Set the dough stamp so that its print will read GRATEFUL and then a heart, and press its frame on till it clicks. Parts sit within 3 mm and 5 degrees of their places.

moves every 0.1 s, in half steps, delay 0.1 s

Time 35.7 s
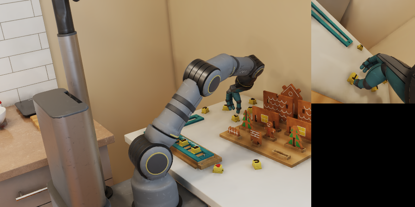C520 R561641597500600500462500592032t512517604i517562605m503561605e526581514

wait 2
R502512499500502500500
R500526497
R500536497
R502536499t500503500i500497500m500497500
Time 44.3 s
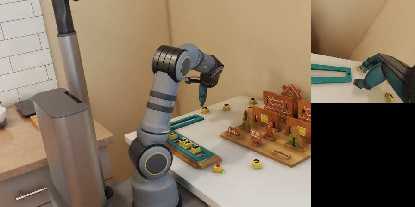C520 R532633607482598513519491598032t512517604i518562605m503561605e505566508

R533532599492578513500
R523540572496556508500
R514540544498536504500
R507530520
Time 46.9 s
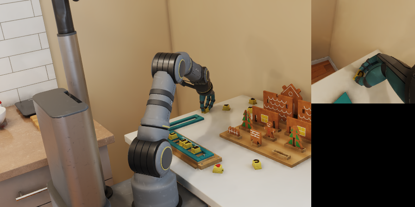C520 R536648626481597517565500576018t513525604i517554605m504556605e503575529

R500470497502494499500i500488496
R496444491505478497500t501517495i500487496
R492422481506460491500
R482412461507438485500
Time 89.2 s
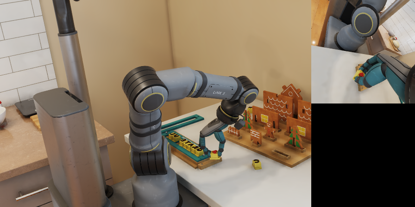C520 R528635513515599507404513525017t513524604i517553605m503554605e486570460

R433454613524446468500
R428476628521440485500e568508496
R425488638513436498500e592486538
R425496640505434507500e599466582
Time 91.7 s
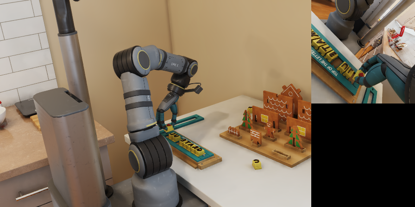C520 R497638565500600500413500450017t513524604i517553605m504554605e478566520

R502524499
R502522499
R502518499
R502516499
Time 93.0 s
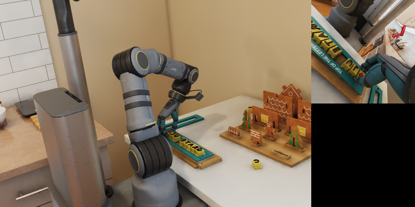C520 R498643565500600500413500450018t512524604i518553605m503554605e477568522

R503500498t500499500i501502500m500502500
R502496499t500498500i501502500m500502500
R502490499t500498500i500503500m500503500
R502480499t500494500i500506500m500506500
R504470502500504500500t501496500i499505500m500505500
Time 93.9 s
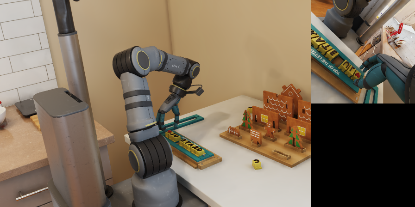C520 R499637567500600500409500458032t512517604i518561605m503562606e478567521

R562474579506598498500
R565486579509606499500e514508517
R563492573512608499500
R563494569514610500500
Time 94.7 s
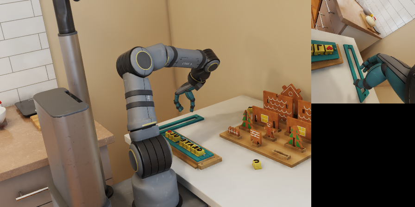C520 R517632591505600508423499564032t513517604i518561605m503562606e479568523

R560500544519610506500
R562500540520610508500
R562500537520610508500
R563500534521610510500
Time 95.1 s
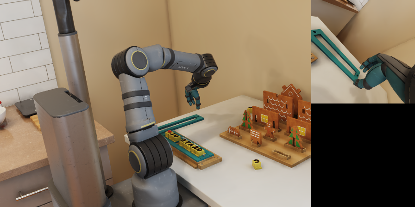C520 R526632598508599513470490595032t513517604i518561605m503562606e475566519

R565500530521610510500
R566500527522610511500
R568500523524608513500
R569500522525608514500
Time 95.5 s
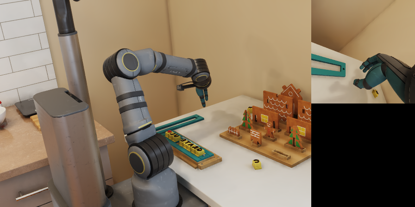C520 R534632603510598517521481596032t513517604i518561605m503562606e469569521

R573500520526608516500
R576500518526608516500
R579500515527606518500
R582502513528606519500
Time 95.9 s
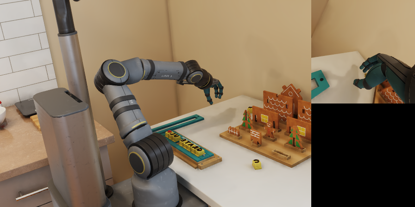C520 R546632607513596523575475561032t513517604i518561605m503562606e457585537

R587504512529606521500
R593506508528606522500e557602582
R599512506529604524500e589568565
R606516504527602525500e620540550
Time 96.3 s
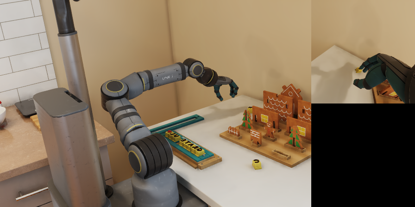C520 R559632610516595528598481509032t513517604i518561605m503562606e463602551

R604526503526594523500e633528536
R597534498522584521500e635526525
R571540497519562516500e605520514
R544538496512542511500e569512505
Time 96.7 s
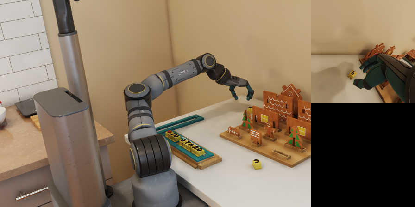C520 R573635611518593531593493464032t513517604i518561605m503562606e478606556

R520528498e534504500
hold
hold
hold
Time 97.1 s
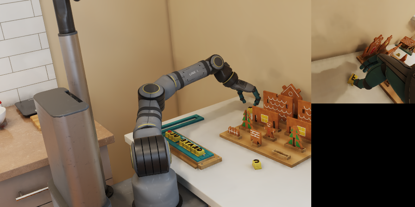C520 R579640611520593532585500448032t513517604i518561605m503562606e486607556

hold
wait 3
R501506502
R502514503
R505526507
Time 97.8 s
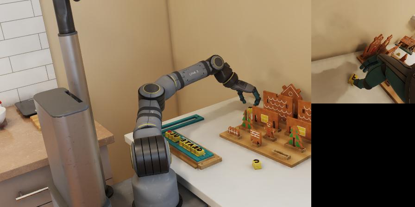C520 R579641611520593532585500448032t513517604i518561605m503562606e486608557

R509530509
R509532509e514508502
R509530509t500503500i500497500m500497500e513504501
R506524508t500506500i500494500m500494500
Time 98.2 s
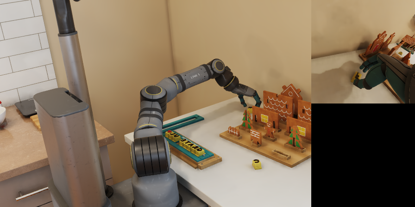C520 R580646613520593532585500448031t513518604i518561605m503561605e488609557

R503516505
Rt500505500i500494500m500494500
Rt500504500m500495500
Rt500500499i500499500m500499500
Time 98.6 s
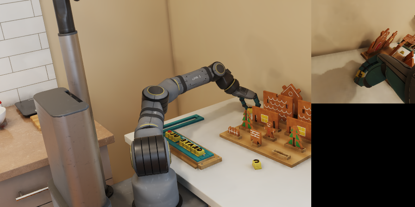C520 R580648613520593532585500448020t513522605i518555606m503555606e489610557

Rt501508498i500495498m500498498
Rt501516495i499490496m500495497
R502500499t502520493i499488495m501493497
R503498498t502519494
R503486498500498500500
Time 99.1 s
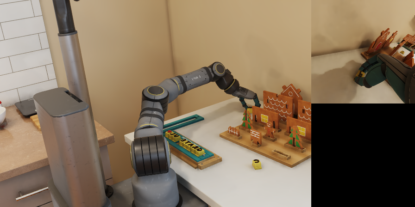C520 R580648613520593532585500448018t513524604i517553605m504555605e489610557

R500468497499492498500m500492497
R495440493493474493500i500488497
R486418488487454485500
R471408476480432478500
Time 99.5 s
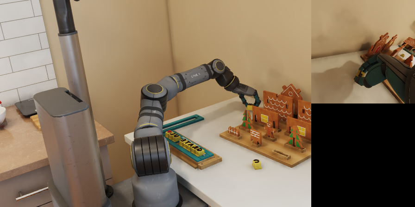C520 R579641613519593532590496457018t513524604i518553605m504555605e486605556

R455412463472416473500
R441430451466406472500
R434450444463402472500
R432472440461400476500
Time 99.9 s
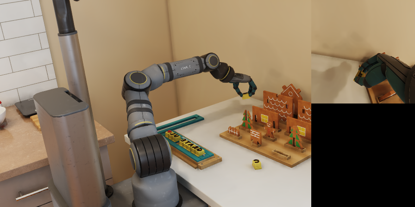C520 R573630608519594528598481497018t513524604i518553605m504555605e476594550

R430488442460400477500
R431498443459398480500
R433500447460396481500
R434502448460394484500
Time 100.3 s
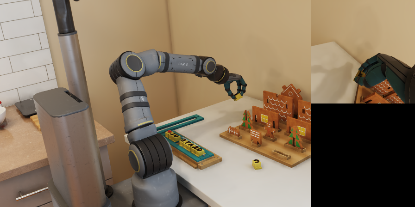C520 R563627599519597518582474550018t513524604i518553605m504555605e473573530

R436498450460394489500
R438496450460394491500
R438492450461394493500
R440492452461394496500
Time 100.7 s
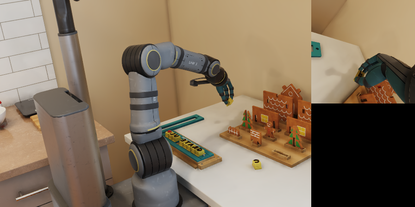C520 R553628591519598507541486590018t513524604i518553605m504555605e486562508

R440494452460394499500
R440496452461394503500
R440496452460394506500
R438496450460396509500
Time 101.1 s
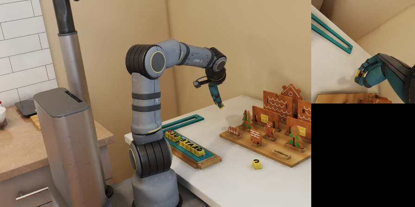C520 R543628583520598497486506599018t513524604i518553605m504555605e489561503

R438496450459396511500e497512556
R437498449458396517500e500514559
R436498447458396520500e496518564
R435498445459396521500e491520565
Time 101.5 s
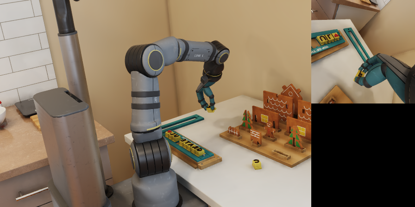C520 R534627575520597487436523574018t513524604i518553605m504555605e488562509

R432498445458398524500e489520557
R428498443460398526500
R426500440459400529500
R421504436460400530500
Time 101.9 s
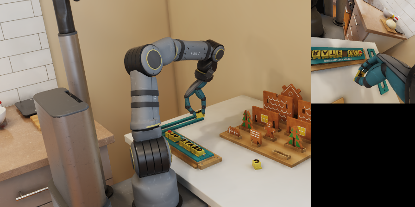C520 R522628565520595477404524517018t513524604i518553605m504555605e486565518

R419510432463402531500
R420524434467408530500
R428536438473420528500e470500502
R449544455480442521500e469506512
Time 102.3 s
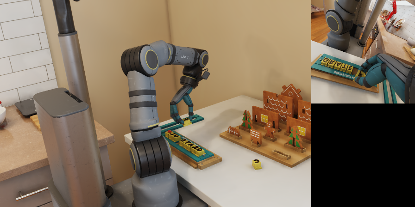C520 R510631555519593470406508466018t513524604i518553605m504555605e483565518

R469544473488464514500
R488532486493482507500t500518494i499488495
hold
R500508497
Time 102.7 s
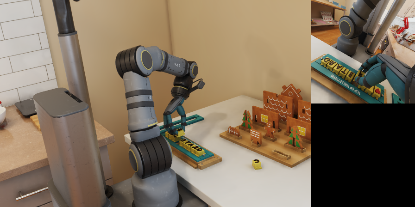C520 R506636551519593467413500451018t513524604i518553605m504555605e479566520

hold
hold
hold
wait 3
R502508499500502507500
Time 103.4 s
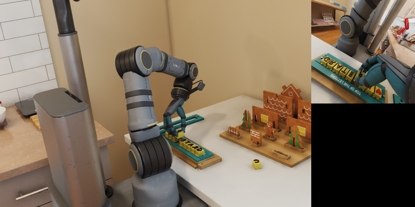C520 R506637551519593467413500451018t512524604i518553605m503555605e479567520

R503516498501502512500
R503522498
R503524498
R502522499
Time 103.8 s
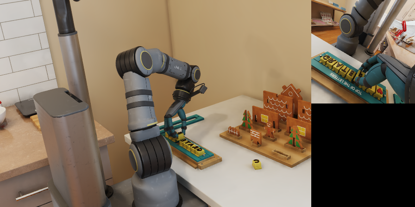C520 R506640551514593467413496452018t512524604i518553605m503555605e479568523

R502518499
R502516499
R502514499
hold
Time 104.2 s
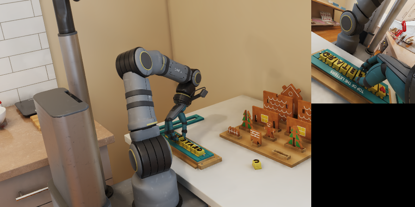C520 R506642551514593467413496452018t512524604i518553605m503555605e479568524

Rt502519494
hold
hold
hold
R502502499t502517495i500490497m500493498
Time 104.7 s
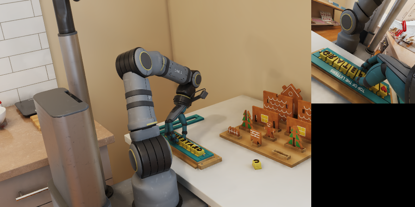C520 R506643551514594467413496451018t513524604i518553605m504555605e479569525

R502504499t501508498i500495499m500497499
R502502499t500499500i499500500m500501500
R502500499i500501500
R502496499t500498500i500501500m500502500
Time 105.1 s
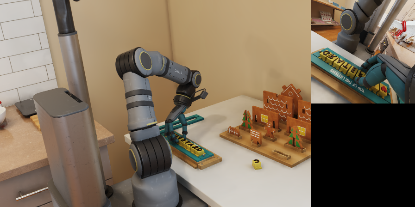C520 R506643551514594467413496451020t513523604i518554605m504555605e479569525

R502490499t500498500i500502500m500503500
R502482499t500496500i500504500m500505500
R502470503500504500500t500491500i500510500m500510500
R501458526504520495500t500486500i500515500m500514500
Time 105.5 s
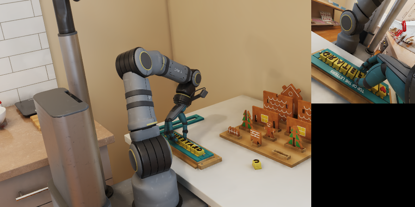C520 R506642551514594467413496452027t513519604i518558605m504559605e479568524

R499452554510542490500t500483500i500517500m500516500
R497460583520566483500t500486500i500514500m500513500
R496470598527584483500t500492500
R496482603532594483500e505492487
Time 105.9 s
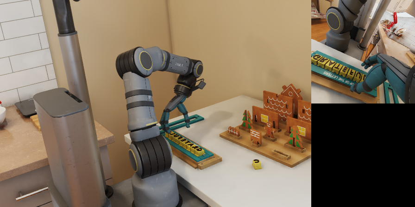C520 R505636559512595470404503472063t513502604i518577606m503577605e479568524

R497490604534602486500e506486474
R498494602535606490500
R498498599534608493500
R498504602534608496500
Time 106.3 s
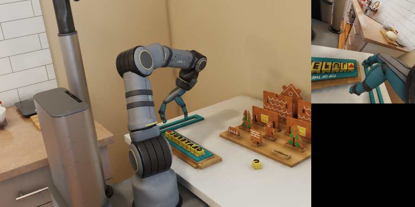C520 R504634576507598482404511525066t513500604i518579606m503579605e480567522

R498512602532606500500
R498526599527600501500
R500540590521590502500
R500548566514568502500
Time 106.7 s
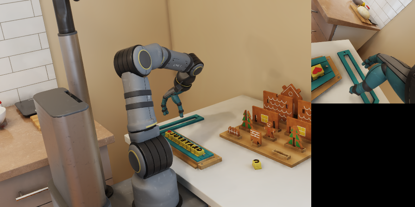C520 R502637593501600496435503576066t513500604i518579606m504579605e478565516

R501548540508544501500
R503536518504524499500
hold
hold
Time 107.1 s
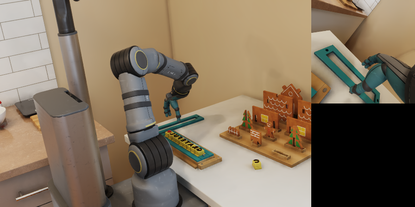C520 R502643599500600500451500587066t513500604i518579606m504579605e476566518

hold
hold
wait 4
R502512499
R500526500501500502500
